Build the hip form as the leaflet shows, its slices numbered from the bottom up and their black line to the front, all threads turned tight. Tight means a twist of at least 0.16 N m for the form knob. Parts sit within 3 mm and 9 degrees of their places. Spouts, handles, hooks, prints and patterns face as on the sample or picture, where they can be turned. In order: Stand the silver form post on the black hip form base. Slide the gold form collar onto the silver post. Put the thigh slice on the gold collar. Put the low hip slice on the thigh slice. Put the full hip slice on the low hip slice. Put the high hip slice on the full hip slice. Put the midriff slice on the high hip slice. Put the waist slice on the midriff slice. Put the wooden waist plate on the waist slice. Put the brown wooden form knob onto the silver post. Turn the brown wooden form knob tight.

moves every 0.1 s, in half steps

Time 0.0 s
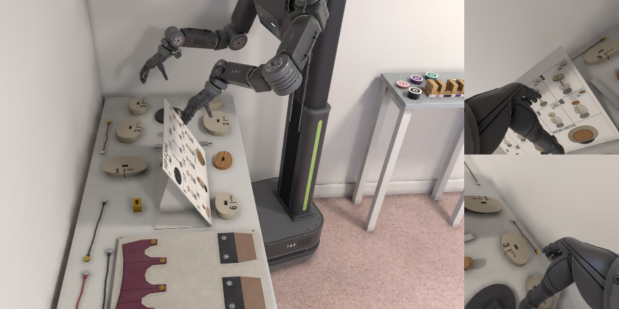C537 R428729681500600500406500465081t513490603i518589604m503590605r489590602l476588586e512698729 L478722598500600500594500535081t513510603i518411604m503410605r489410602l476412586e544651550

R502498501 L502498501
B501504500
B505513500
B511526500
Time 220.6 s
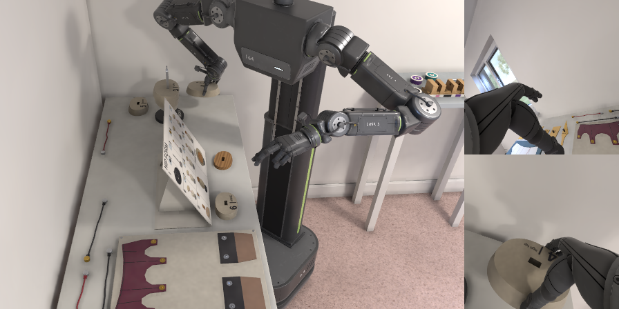C537 R480752708470595506518499598081t511488602i518594601m504594603r490592601l476587586e445655681 L530680481441579483562557554081t513510603i520411604m505411605r492467556l482467550e640667525

R471444440500550500500
R472444442500550502500t501526503i499489503m500489502
R472442442500550502500
R472442442498550501500
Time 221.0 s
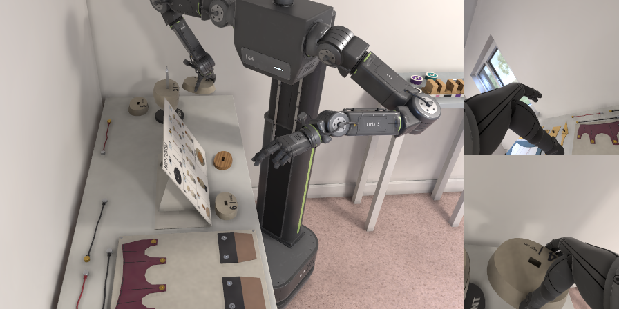C537 R475742699473595515545499589081t513488603i518594601m504593603r490591601l476587586e443639682 L530680481441579483562557554081t513510603i520411604m505411605r492467556l482467550e640667525

R472444442498550500500
R470444442500550500500
R470444442500550500500
R470444442500548500500
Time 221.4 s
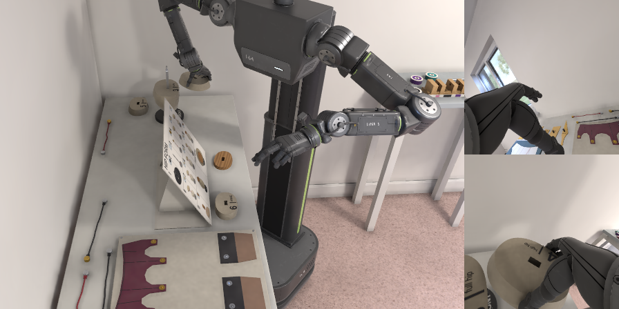C537 R470733689478595522569499572081t513488603i517594601m504593603r490591601l476587586e444626683 L530680481441579483562557554081t513510603i520411604m505411605r492467556l482467550e640667525

R472444442500548500500
R472444444500550500500e526450512
R472442444500550502500e529454515
R470444444500550502500
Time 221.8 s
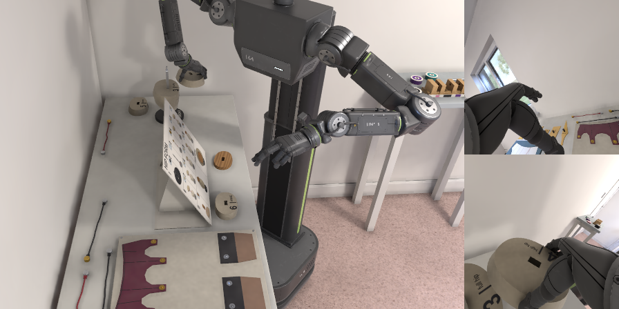C537 R466723680485595527587499550081t513488603i517594601m504593603r490591601l476587586e448617685 L530680481441579483562557554081t513510603i520411604m505411605r492467556l482467550e640667525

R472444444500550500500
R472444446500550500500
R472446446500548500500t498525503r500491502
R475448451500544500500
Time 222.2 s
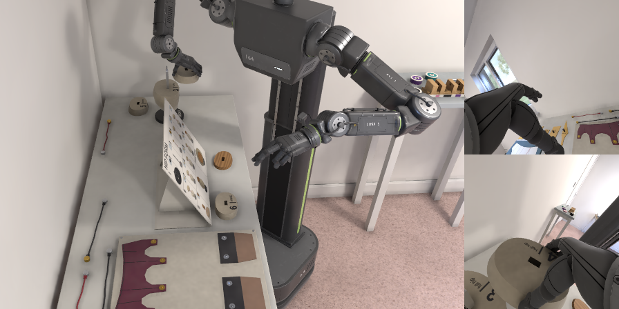C537 R461714671493595530597499523081t513488603i517594601m504593603r490591601l476587586e452612687 L530680481441579483562557554081t513510603i520411604m505411605r492467556l482467550e640667525

R479458460500536500500e509480498
R484468472500528500500e503482495
R492482484e499488494
R496492491500508500500
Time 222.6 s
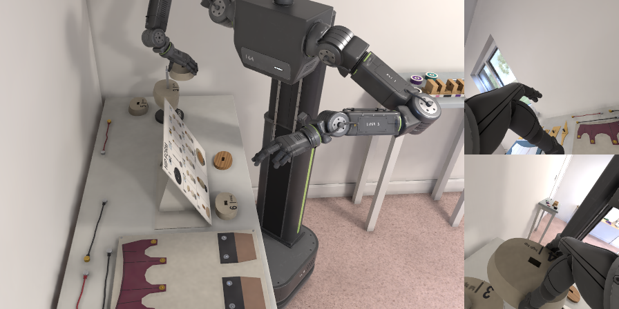C537 R458708665499595531600499506081t513488603i517594601m503593603r489591602l476587586e454609687 L530680481441579483562557554081t513510603i520411604m505411605r492467556l482467550e640666525

hold
hold
Rt497525502r501491502
hold
B499498501
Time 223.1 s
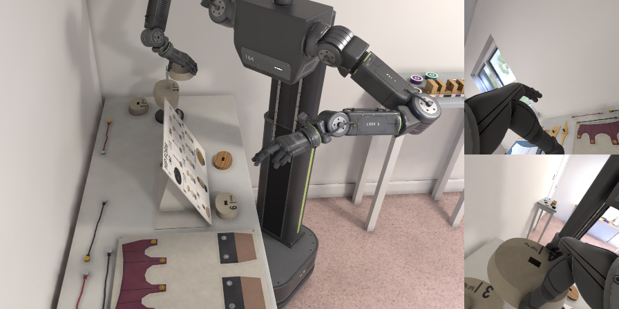C537 R458708664500595531600499505081t513489603i517594601m503594603r489591601l476587586e453609687 L530680481441579483562557554081t513510603i520411604m505411605r492467556l482467550e640666525

B494491506
B486478513
B478465521
Rt496524502r502490503 B473456527
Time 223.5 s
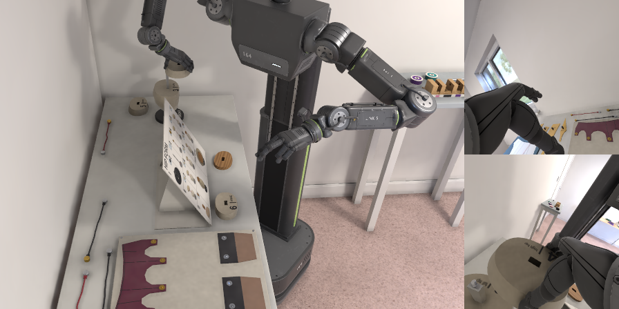C537 R452707671498595531600499509081t513489603i517594601m503594603r489591601l476587586e448609692 L533681490442579481559557557081t513510603i520411604m505411605r492467556l482467550e640667538

B471452529
B472454528
Rt496523502r501487503 B476460524
R503496491 B482471518
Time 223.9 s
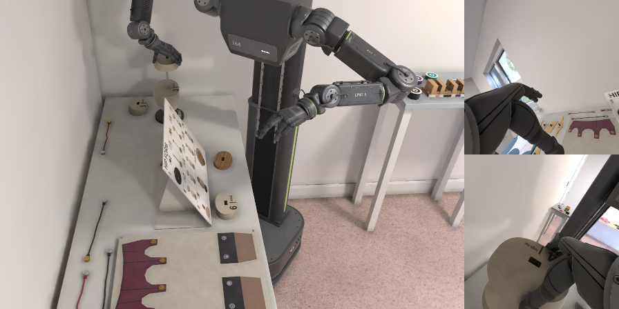C537 R439708685496595530599499517081t513489603i517594601m504594603r490591602l476587586e434609705 L533679512444579476555557561081t513510603i520411604m505411605r492467556l482467550e638666566

B490485510
hold
hold
hold
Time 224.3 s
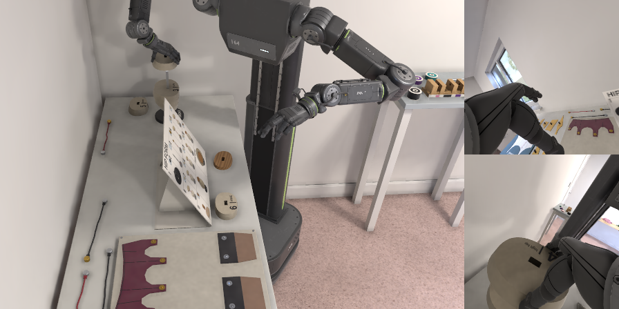C537 R439707685495595531598499518081t513489603i517594601m504594603r490591602l476587586e431609707 L535680512444579476554557562081t513510603i520411604m505411605r492467556l482467550e638666572

hold
hold
hold
hold
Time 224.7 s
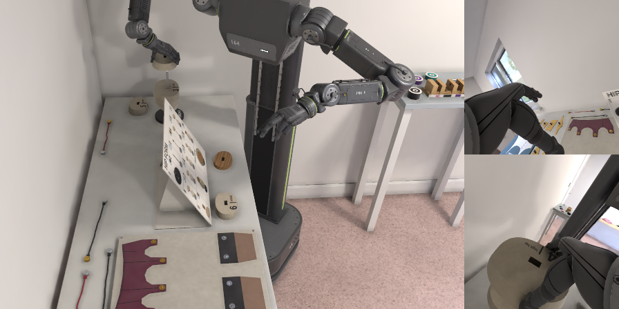C537 R438708686496595531598499518081t513489603i517594601m504594603r490591602l476587586e431609707 L534680513444579475554557562081t513510603i520411604m505411605r492467556l482467550e638666572

hold
hold
hold
hold
